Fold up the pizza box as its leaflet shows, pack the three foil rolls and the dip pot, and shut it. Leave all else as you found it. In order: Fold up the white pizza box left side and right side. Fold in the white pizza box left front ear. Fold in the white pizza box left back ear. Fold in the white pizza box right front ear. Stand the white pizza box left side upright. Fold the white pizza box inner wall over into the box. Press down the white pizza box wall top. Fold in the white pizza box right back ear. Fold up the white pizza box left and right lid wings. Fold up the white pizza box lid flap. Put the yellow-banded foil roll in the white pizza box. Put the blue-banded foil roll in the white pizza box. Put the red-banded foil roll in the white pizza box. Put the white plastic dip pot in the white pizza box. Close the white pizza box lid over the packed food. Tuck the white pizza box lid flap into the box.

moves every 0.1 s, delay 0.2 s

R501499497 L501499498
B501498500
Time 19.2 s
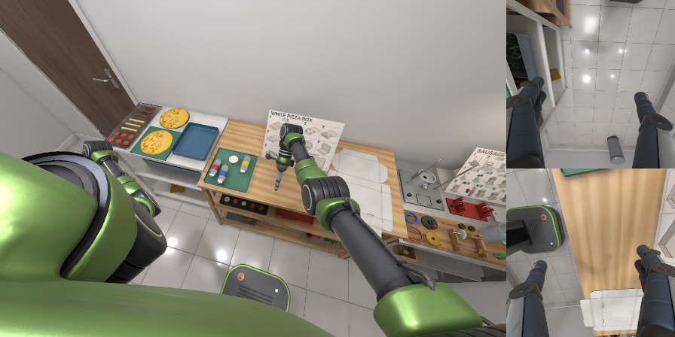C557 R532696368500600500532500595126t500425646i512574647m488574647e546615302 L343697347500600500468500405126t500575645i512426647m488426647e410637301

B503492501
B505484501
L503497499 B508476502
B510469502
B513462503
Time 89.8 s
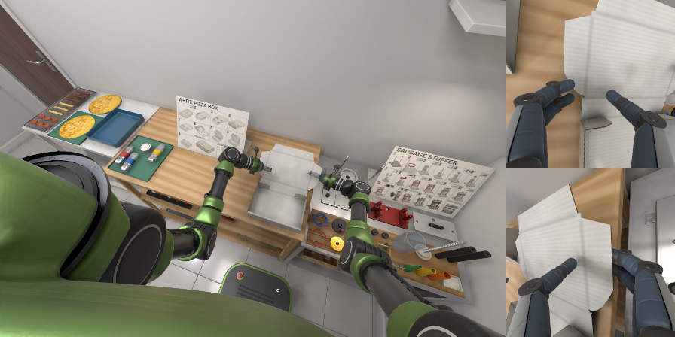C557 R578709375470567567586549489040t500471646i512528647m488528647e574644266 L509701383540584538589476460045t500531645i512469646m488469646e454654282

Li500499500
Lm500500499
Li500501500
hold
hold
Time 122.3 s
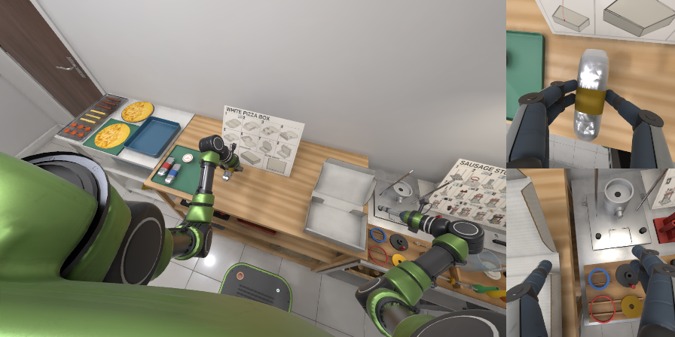C557 R653693317520583552593500464117t500433645i512567647m488566647e582650241 L472696377492596528594516471036t500527645i512475646m488473647e451654282

L561500469
L561500469500501499500
L560500469
L560500469
L560500469
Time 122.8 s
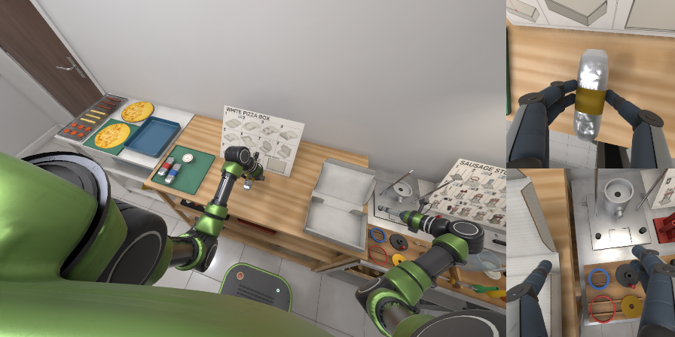C557 R653693318520583552593500464117t500433645i512567647m488566647e582650241 L498696364492596528594516471036t500527645i512475646m488473647e454655275

L560500469
L560500469
L560500469500501500500
L561499469
L561499469
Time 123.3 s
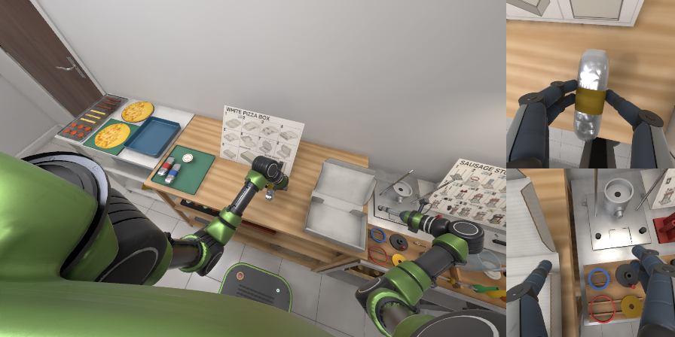C557 R653693318520583552593500464117t500433645i512567647m488566647e582650241 L524697352492596528594516470036t500527645i512475646m488473647e459655274

L560499469500501499500
L560500469
L560499469
L560500469
L560499469
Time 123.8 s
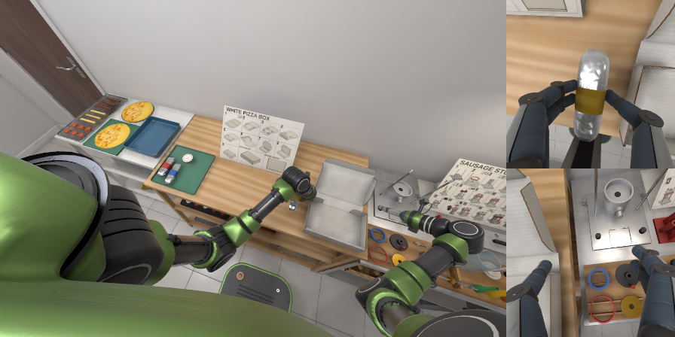C557 R653693318520583552593500464117t500433645i512567647m488566647e582650241 L549697339492596528594517469036t500527645i512475646m488473647e469653276

L560499469
L557499471500501499500
L540499479
L520499488
hold
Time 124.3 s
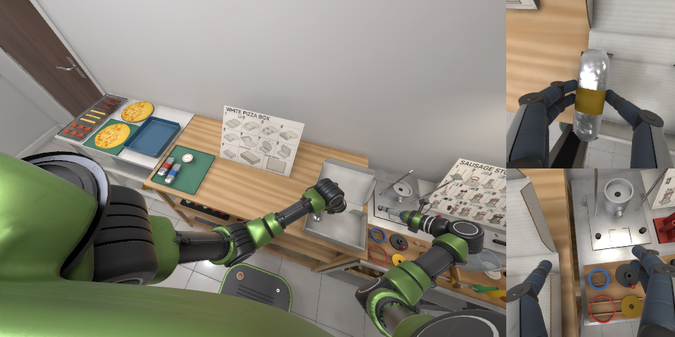C557 R652693318520583552593500464117t500433645i512567647m488566647e582650241 L575697326492596528594517469036t500527645i512475646m488473647e485647278

hold
Lt500490498i500509498
hold
hold
hold
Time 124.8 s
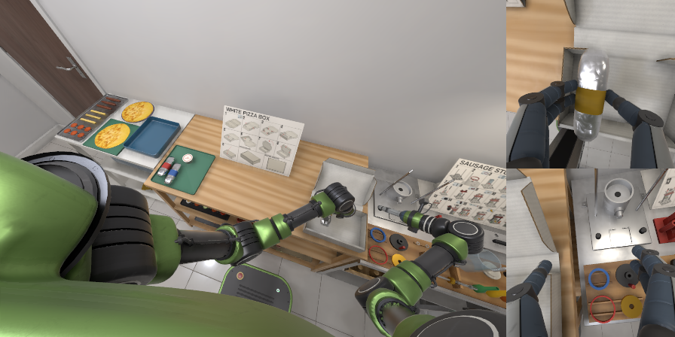C557 R652693318520583552593500464117t500433645i512567647m488566647e582650241 L580697323493596528593516468036t500527645i512475646m488473647e488646278

L499498500
hold
hold
L499516498
L500534497
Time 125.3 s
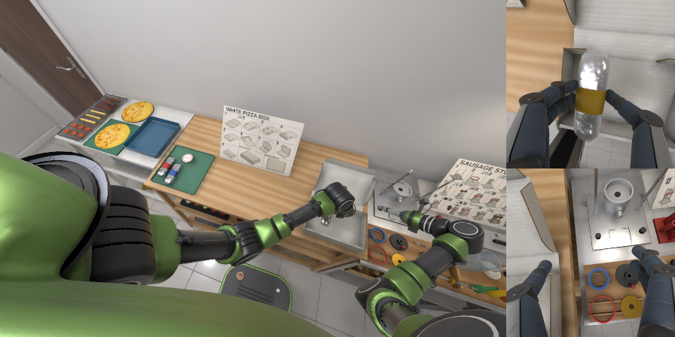C557 R652693318520583552593500464117t500433645i512567647m488566647e582650241 L580697324493596528593516468036t500528645i512475646m488474647e488646278

L500545497
L499545498
L499537499
L498529499t500492498i500506498m500508498
L499517499t500497500i500502500m500503500
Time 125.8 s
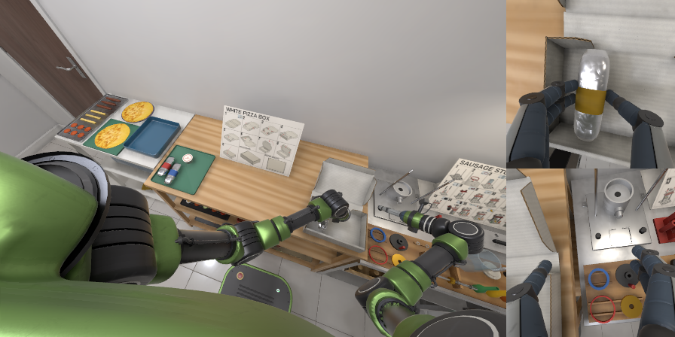C557 R652693318520583552593500464117t500433645i512567647m488566647e582650241 L580712323493596528593516468036t500528645i512475646m488474647e489645278

Lt500501500i500499500m500499500
Lt500502500i500498500m500498500
Lt500503500i500497500m500497500
Lt500504500i500496500m500497500
Lt500504500i500497500m500497500
Lt500504500
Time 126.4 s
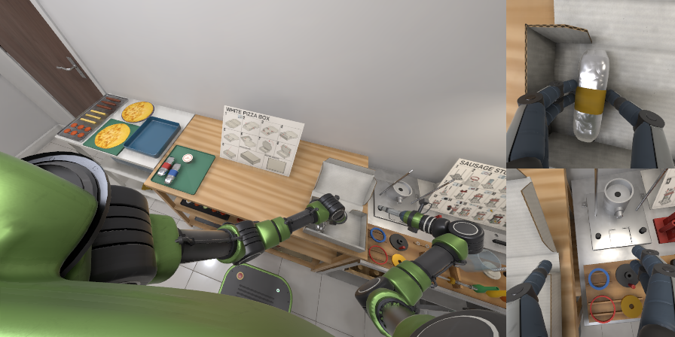C557 R652693318520583552593500464117t500433645i512567647m488566647e582650241 L581717323493596528593516468041t500530645i512473646m488471647e490645279

Lt500504500
hold
hold
Lt500503501
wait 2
L499482500
L499464500t500503500
L498450500t500500499i500499500
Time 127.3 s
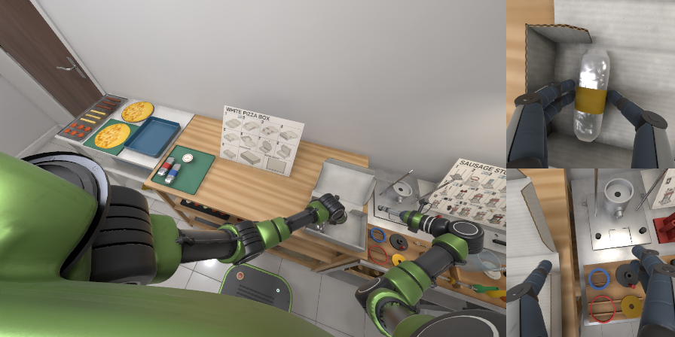C557 R653693318520583552593500464117t500433645i512567647m488566647e582650241 L581717323494596528594516468047t500533645i512470646m488468647e490645279

L494450501t500499500i500498500m500499500
L487461503
L479474506
L463486511500499500500
L448494516501499500500
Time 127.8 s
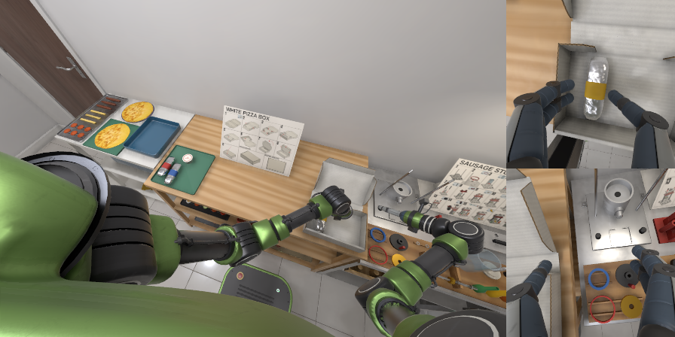C557 R652693318520583552593500464117t500433645i512567647m488566647e582650241 L579701323494596528593516468049t500534645i512468646m488468647e487646278

L436498519
L432500520501499501500
L431500521501498501500
L431501521
L432501521501498500500
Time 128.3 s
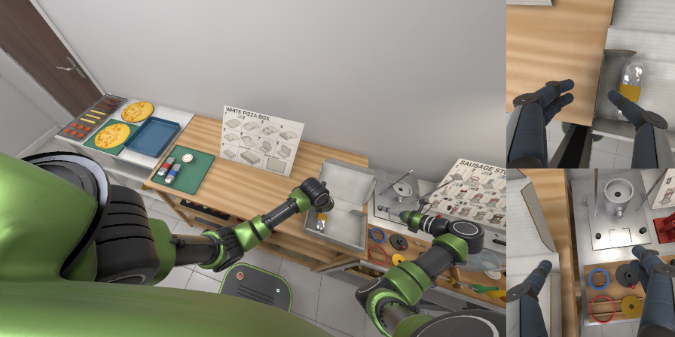C557 R652693318520583552593500464117t500433645i512567647m488566647e582650241 L559698330494595529594516469049t500534645i512468646m488467647e472652275

L431501521502499500500i500499500
L431500521
L431500521502499501500
L431500521
L431501521501498501500
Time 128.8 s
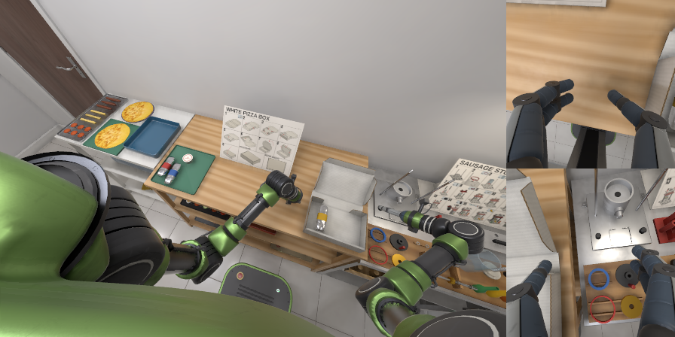C557 R653693318520583552593500464117t500433645i512567647m488566647e582650241 L531698340493595530594516471049t500534645i512468646m488467647e456656268

L431501521
L431500521501499500500
L432500521502499500500
L432500521
L431501521502498501500
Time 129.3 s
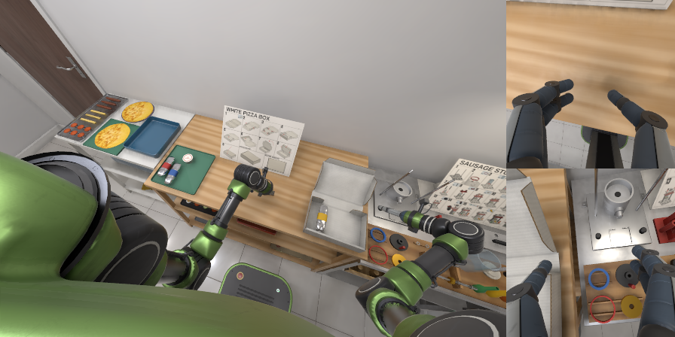C557 R653693318520583552593500464117t500433645i512567647m488566647e582650241 L502699349493595531595516473050t500534645i512467646m488467647e449656261

L431501521
L431501521
L431500521501499501500
L431500521
L431500521501498500500
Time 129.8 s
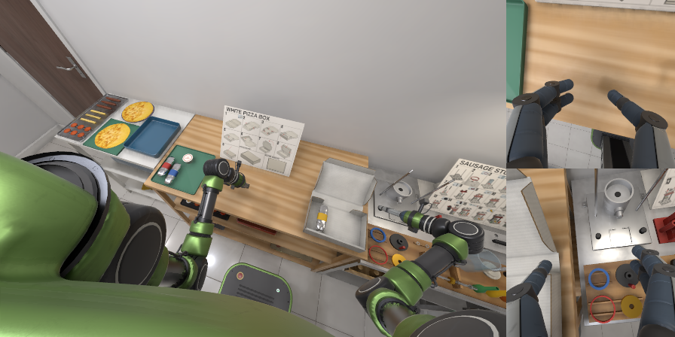C557 R653693318520583552593500464117t500433645i512567647m488566647e582650241 L474699358492594533595517475050t500534645i512467646m488467647e448656260

L431501521
L432500521502498501500
L432500521
L432500521
L431501521501499500500
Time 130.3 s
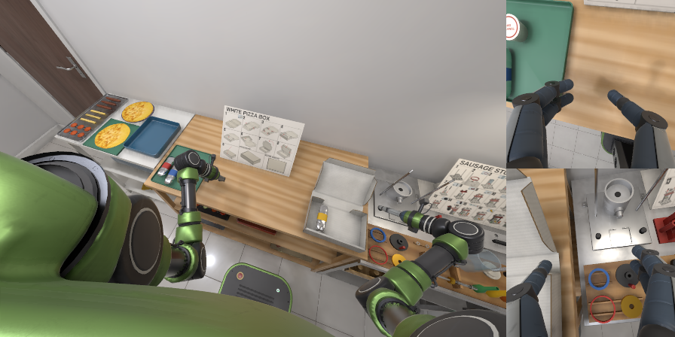C557 R653693318520583552593500464117t500433645i512567647m488566647e582650241 L445699368492594534596517477050t500534645i512467646m488467647e447656268

L431501521501499500500
L431500521501498500500
L432500521
L432500521501498501500
L433500520
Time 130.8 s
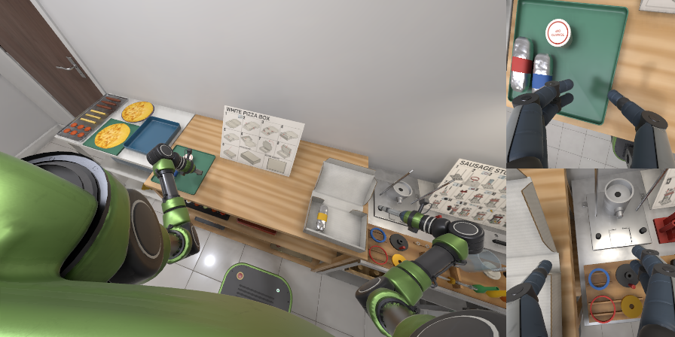C557 R653693318520583552593500464117t500433645i512567647m488566647e582650241 L417700377492593536596517478050t500534645i512467646m488467647e439653282

L441499517501499501500
L452499514
L470499508
L485499504
hold
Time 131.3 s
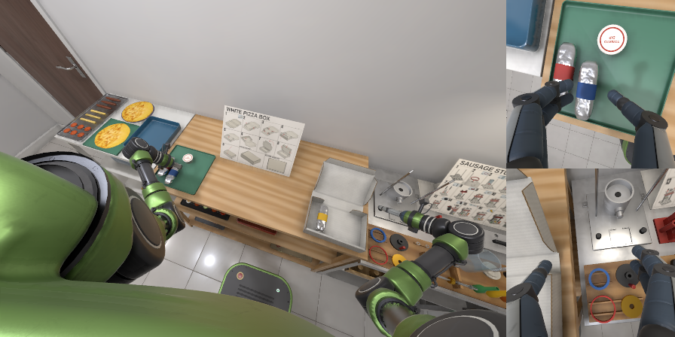C557 R653693317520583552593500464117t500433645i512567647m488566647e583650241 L393700385491593537596518480050t500534645i512467646m488467647e426646296

hold
hold
hold
hold
hold
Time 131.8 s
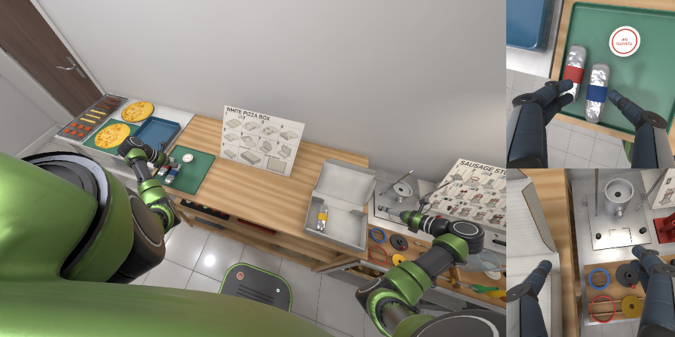C557 R653693318520583552593500464117t500433645i512567647m488566647e582650241 L387700387490593537596518480050t500534645i512467646m488467647e423645298

L501499498
hold
hold
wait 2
L501519498501499500500
L502537497502498500500
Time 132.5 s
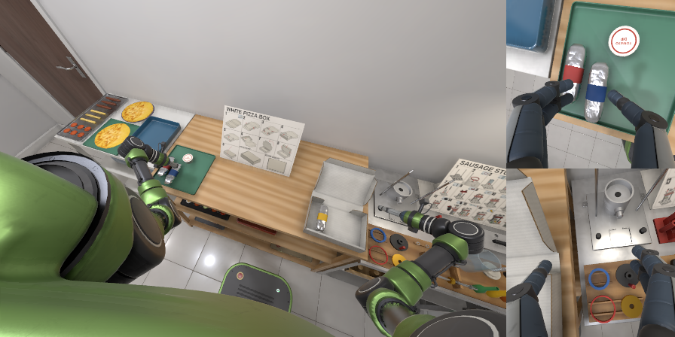C557 R653693318520583552593500464117t500433645i512567647m488566647e583650241 L388700387490593537596518480050t500534645i512467646m488467647e424645298

L502549497
L501546498
L501531498
L500515498500500500500
L500504499m500499500
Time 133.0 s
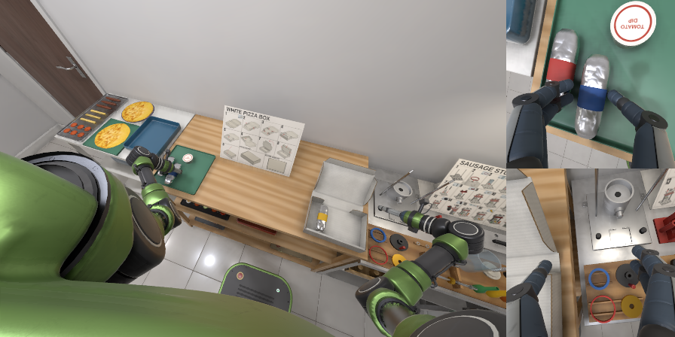C557 R653693318520583552593500464117t500433645i512567647m488566647e583650241 L388715386490592538597518482050t500534645i512467646m488467647e424645297

Lt500496500i500504500m500505499
Lt500490500i500511500m500511499
Lt500497500i500502500m500503500
Lt500494499i500504499m500505499
Lt500491497i500504498m500508498
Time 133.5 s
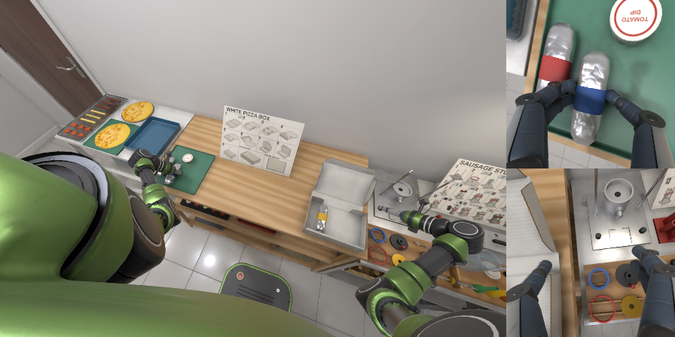C557 R653693318520583552593500464117t500433645i512567647m488566647e582650241 L388717387490592538597518482040t500529645i512473646m488472646e423645298

Lt500490498i500506499
Lt500489498i500507499m500510498
Lm500511498
Li500507499
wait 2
L499484498
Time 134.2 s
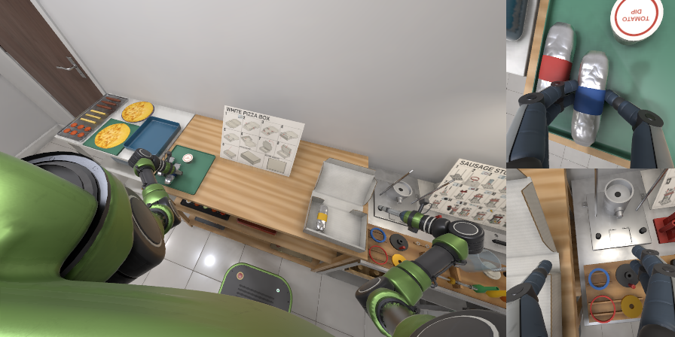C557 R653693318520583552593500464117t500433645i512567647m488566647e582650241 L388717386490592538597518482036t500527645i512475646m488472646e423645298

L500468498
L501450499t500492498i500505499m500509498
L505444497t500493498i500503499m500508498
L512451494t500492498i500505499m500509498
L522464491t500491498m500510498
L537480487t500490497i500507498m500511497
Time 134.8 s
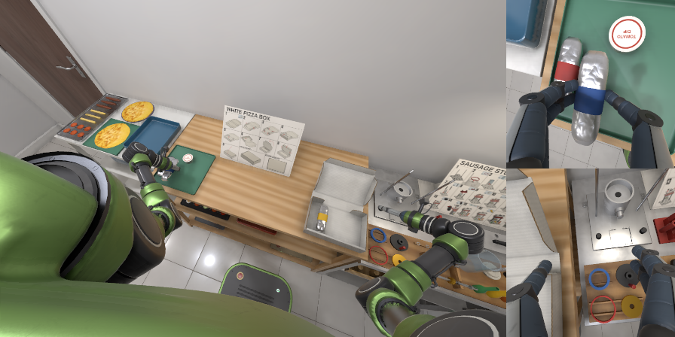C557 R653693317520583552593500464117t500433645i512567647m488566647e583650240 L389704386490592538597518482037t500527645i512475646m488473647e425646296

L551491482500501500500
L562497479t500489497
L566498477i500507498
L568499477500501499500
L568500477
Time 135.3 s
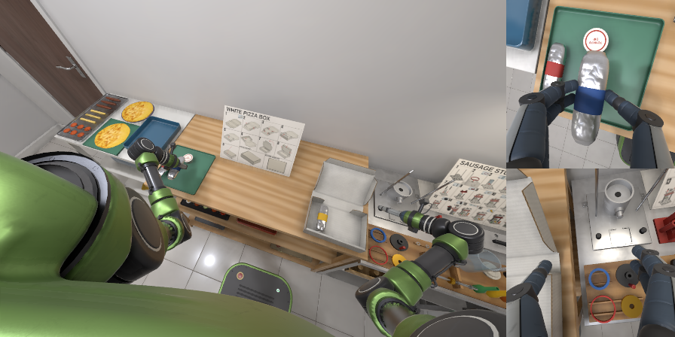C557 R653693317520583552593500464117t500433645i512567647m488566647e583650241 L402696381490592538597518481036t500527645i512475646m488473647e434651287

L567500477500502499500
L567500477
L567500477
L567501476
L567500476500501500500
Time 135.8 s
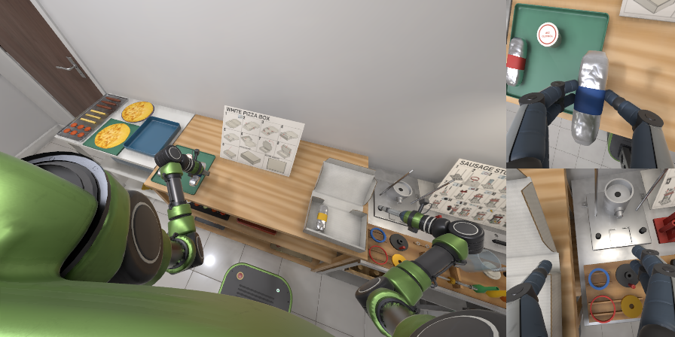C557 R653693318520583552593500464117t500433645i512567647m488566647e582650241 L433695371490592538596518480036t500527645i512475646m488473646e445656272

L567500476
L567500477500502499500
L566500477
L566500477
L566500477501502499500
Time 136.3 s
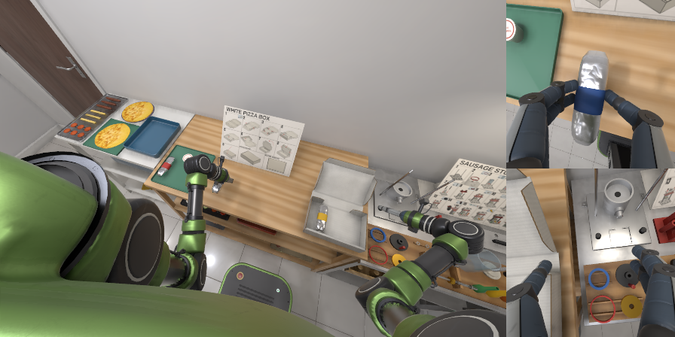C557 R653693318520583552593500464117t500433645i512567647m488566647e582650241 L461696362490592538596519479036t500527645i512475646m488473646e449656259

L567500477
L567501477
L567500477500501499500
L567500477
L567500477500502499500
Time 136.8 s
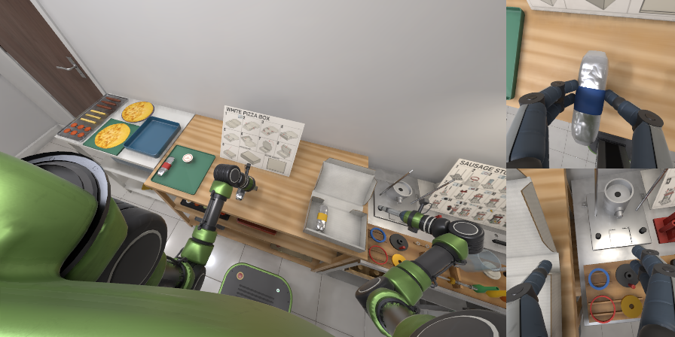C557 R653693318520583552593500464117t500433645i512567647m488566647e582650241 L490696353491592539596519477036t500527645i512475646m488473646e447656256

L567500477
L567500477
L567500477
L567500477499501499500
L567499477500502499500
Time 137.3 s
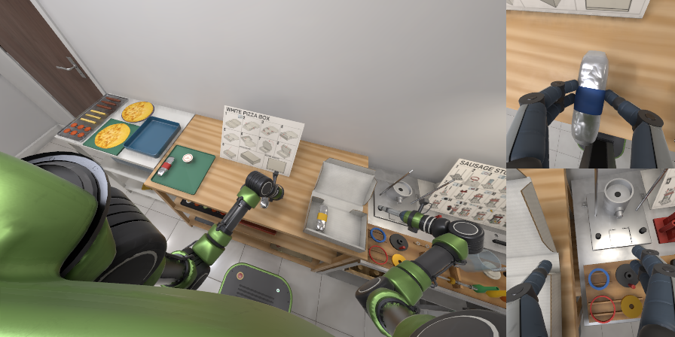C557 R653693318520583552593500464117t500433645i512567647m488566647e582650241 L518697343492592539595519476036t500527645i512475646m488473646e449656262

L566499477
L566500477
L566500477499501499500
L567499477
L566499477500502499500
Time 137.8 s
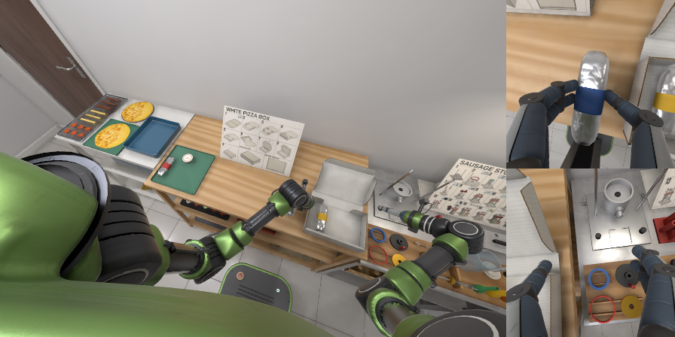C557 R653693318520583552593500464117t500433645i512567647m488566647e582650241 L546697334492592539595519474036t500527645i512475646m488473646e462655269

L567499477
L566499477
L566499477
L565499477499501499500
L561499478499502499500
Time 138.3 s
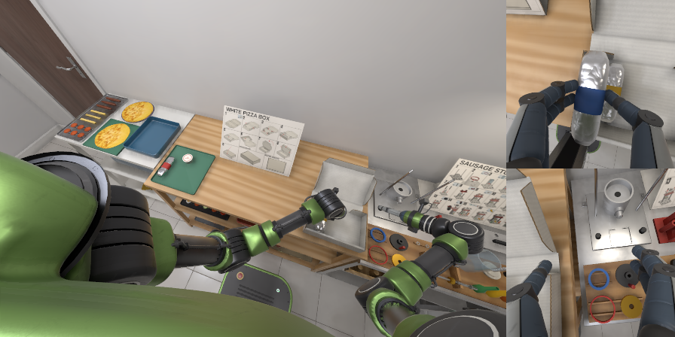C557 R652693318520583552593500464117t500433645i512567647m488566647e582650241 L575698324493592539594519473036t500527645i512475646m488473646e482649274

L543498484
hold
hold
hold
Lt500490498i500508498m500512497
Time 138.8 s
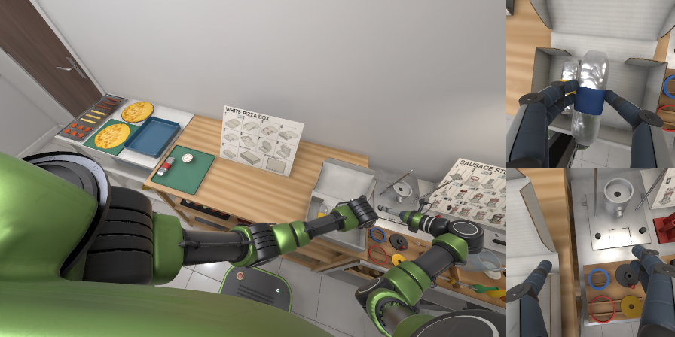C557 R652693318520583552593500464117t500433645i512567647m488566647e581650241 L596698317494592539594518471036t500527645i512475646m488473646e500639276

hold
hold
hold
hold
L498499500
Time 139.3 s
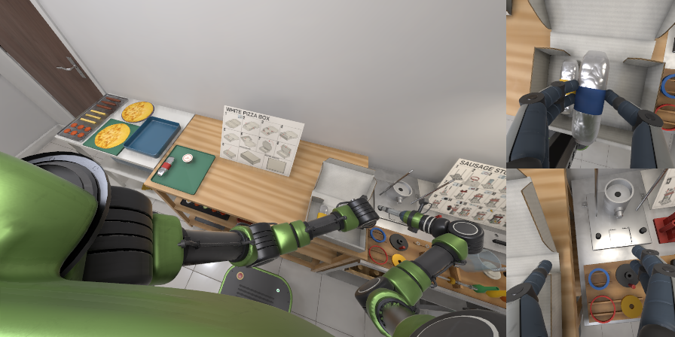C557 R652693318520583552593500464117t500433645i512567647m488566647e582650241 L597698317495592538594518471036t500527645i512475646m488473646e500639276

hold
hold
hold
L498519500
L498539500
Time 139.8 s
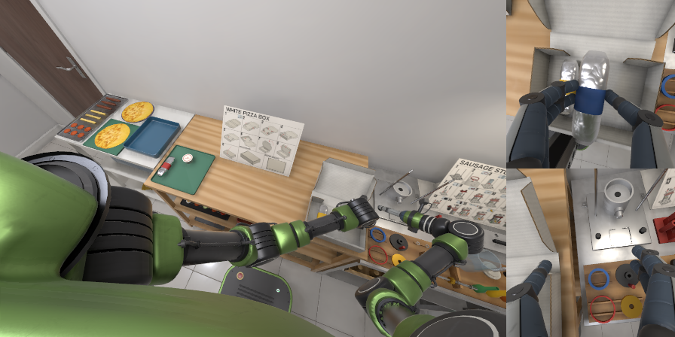C557 R652693318520583552593500464117t500433645i512567647m488566647e581650241 L597698317495592538594518471036t500527645i512475646m488473646e500639276

L497553500
L496551501
L487536504
L479521506
L477508507
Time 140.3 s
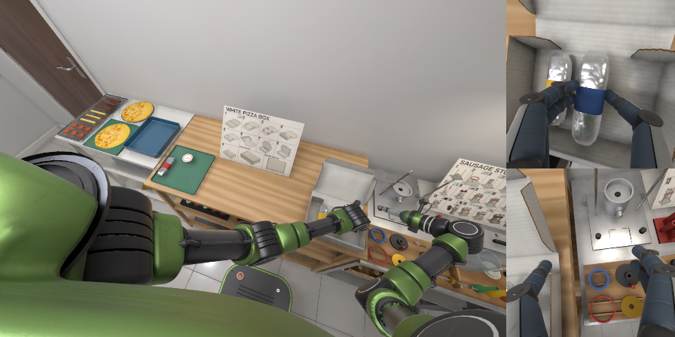C557 R652693318520583552593500464117t500433645i512567647m488566647e581650241 L596712317494592538594518471036t500527645i512475646m488473646e502638277

L481503505t500492499i500505499m500508498
L487502503t500497500i500502500m500503500
Lt500501500i500499500m500499500
L496502500500500501500t500502500i500497500m500497500
Lt500503500i500496500m500496500
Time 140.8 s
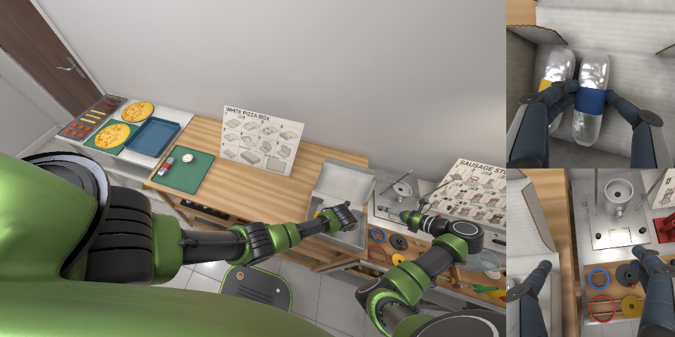C557 R652693318520583552593500464117t500433645i512567647m488566647e582650241 L590717320495592539594517471037t500528645i512475646m488473646e497641277

L497502500
Lt500503500
Lm500498500
Lt500503500m500498500
Lm500498500
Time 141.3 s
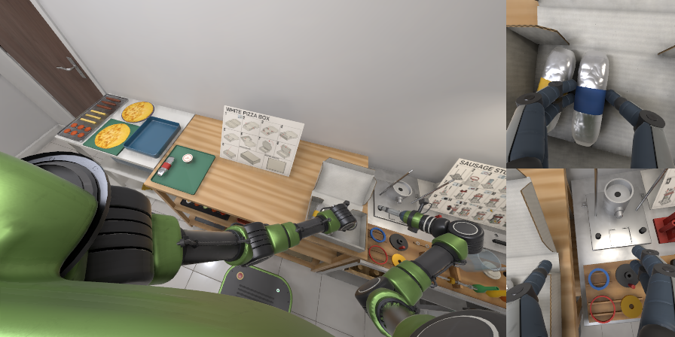C557 R652693318520583552593500464117t500433645i512567647m488566647e582650241 L590717320495592538594517471042t500530645i512472646m488470647e496642277

Lt500503501m500498500
Lt500504501m500498500
hold
hold
L498484499t500504501
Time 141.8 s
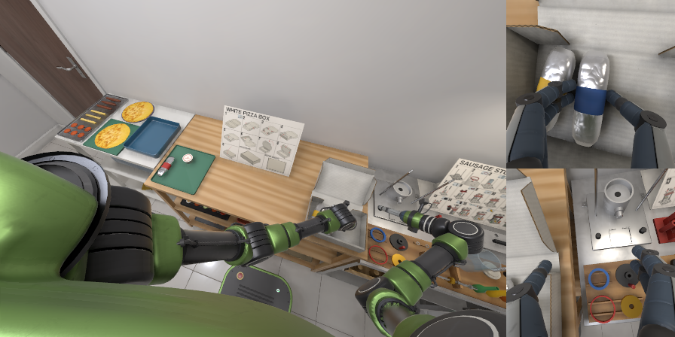C557 R652693318520583552593500464117t500433645i512567647m488566647e582650241 L590717320495592538594517471044t500530645i512471646m488468646e496642277

L498466499
L498451500m500500501
L495450501t500499500i500498500m500501500
L488461503
L479473506i500497501
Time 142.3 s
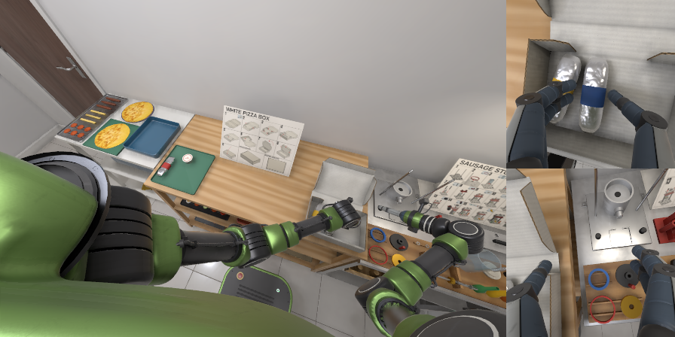C557 R652693318520583552593500464117t500433645i512567647m488566647e581650241 L589707320495592538594518471048t500534645i512471646m488467647e494643276

L464485512501499500500
L448493517i500498500m500499500
L437498522i500499500
L432499523502500500500
L432500523
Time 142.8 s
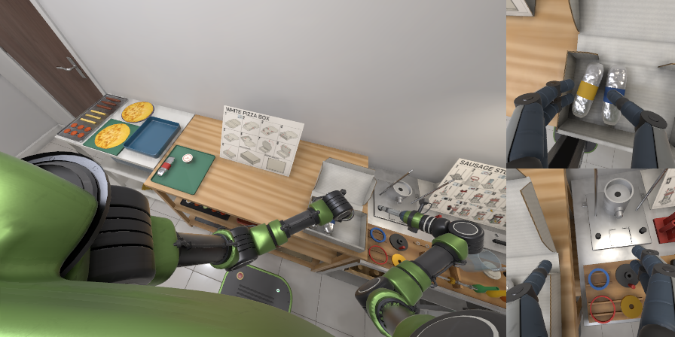C557 R652693318520583552593500464117t500433645i512567647m488566647e581650241 L576698325495592539594518471048t500533645i512468647m488468647e485648275

L432500523t500501500i500499500
L432500523501499501500
L432500523m500499500
L432500524502499501500
L432500523t500501500i500499500
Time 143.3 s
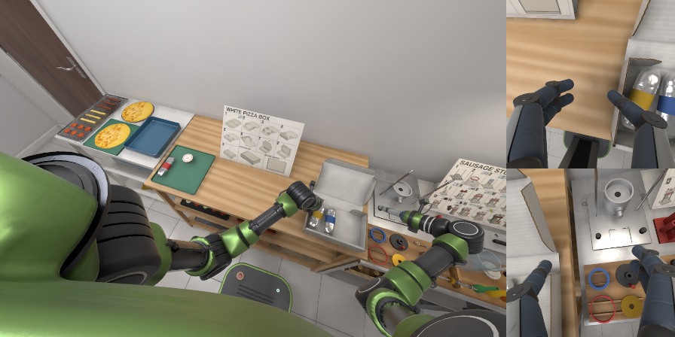C557 R653693318520583552593500464117t500433645i512567647m488566647e582650241 L549698335495591540594518472049t500534645i512467647m488468647e465654271

L432500523
L432500523
L432500523502500500500
L432500524t500501500i500499500m500499500
L432500523
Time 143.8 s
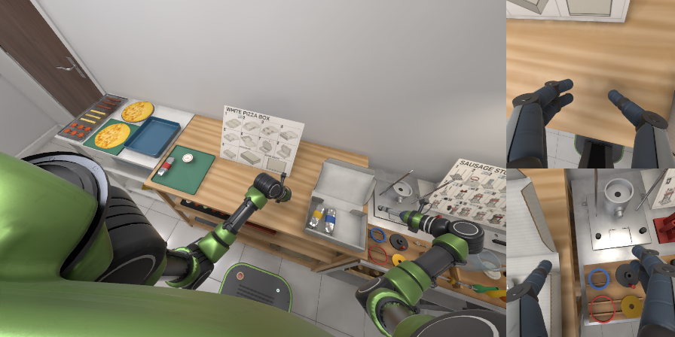C557 R653693318520583552593500464117t500433645i512567647m488566647e582650241 L521698345495591542594518472051t500534645i512467647m488467646e451656264

L432500523502499501500
L432500523m500499500
L432500524t500501500i500499500m500499500
L432499524501499500500
L432500523
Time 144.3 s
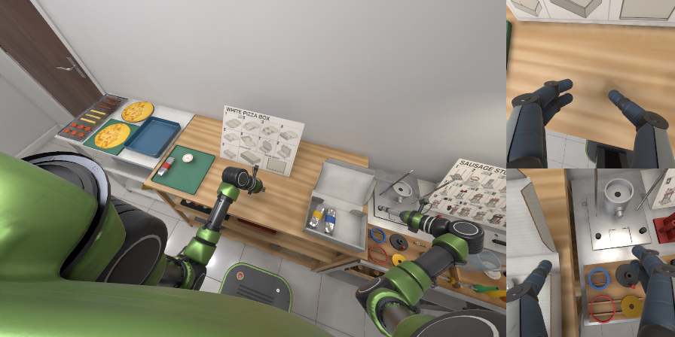C557 R653693318520583552593500464117t500433645i512567647m488566647e582650241 L493699356495590544594519473052t500535645i512466647m488466646e447656257

L432500523502499500500
L432500523t500501500i500499500m500499500
L433500523
L432500523
L432500524501499501500m500499500
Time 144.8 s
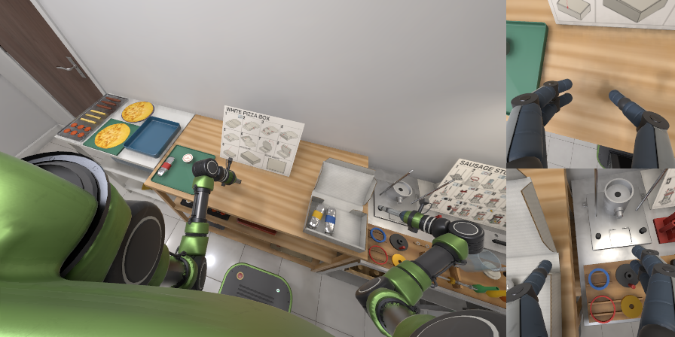C557 R653693318520583552593500464117t500433645i512567647m488566647e582650241 L465699366495589545595519474054t500536645i512465647m488466646e448656259

L432500524t500501500i500499500
L432499523m500499500
L432499523501500501500
L432499523502500501500
L433500523t500501500i500499500m500499500
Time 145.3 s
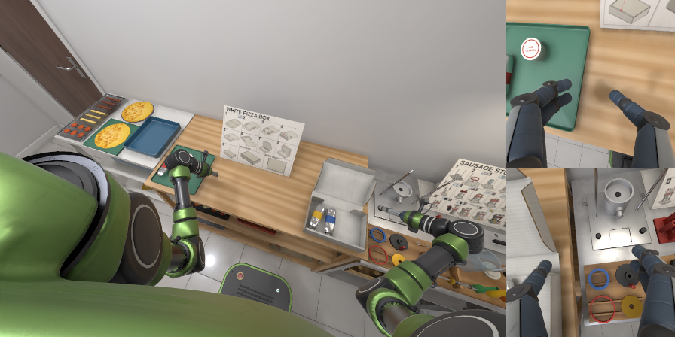C557 R653693318520583552593500464117t500433645i512567647m488566647e582650241 L437699376494589546595519475055t500537645i512464647m488465646e446656271

L433500523501499500500
L432499523501499500500m500499500
L432499523501499500500i500499500m500499500
L432499522t500501500m500499500
L433499523501499501500
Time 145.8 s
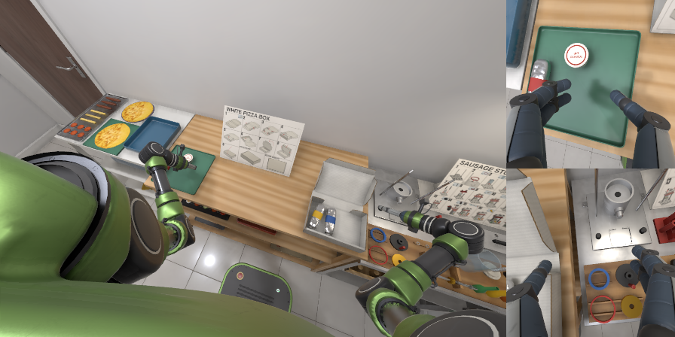C557 R653693318520583552593500464117t500433645i512567647m488566647e582650241 L408699387494588548595519475057t500538645i512464646m488464646e436652286

L434499522
L439499520502499501500
L448499517
L466499511501500500500
L483498505
